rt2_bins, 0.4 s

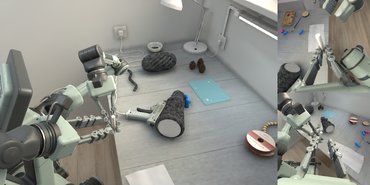R 395 149 309, 4 82 -57, 95 -20 -23, 32. L 374 221 222, 55 -37 -74, -55 -84 1, 9. Camera 687 -90 718, -43 64 -64, 85 53 -4

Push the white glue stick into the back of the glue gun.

0 129 150 112 128 128 128 186 133 113 133 129 129 128 254
